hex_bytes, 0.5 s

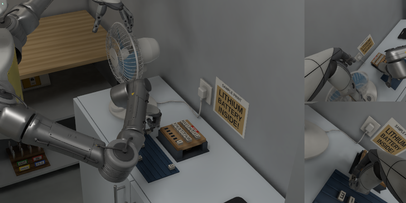R -5 1134 1491, 0 100 0, 89 -1 46, 6, tips 16 34 134, 18 64 135, 7 48 74, -11 43 66. L -136 743 1563, 0 100 0, -99 0 -16, 104, tips 9 10 133, 25 -112 135, 6 -113 135, -11 -113 131. Base. Camera 1990, 0 56 83, 100 -1 0

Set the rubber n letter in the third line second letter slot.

4CC9EA4FB800800800FFF80280D7FE8008008008028027B98008187C3800800800800800800000800800800800800800800800800800800800800800800
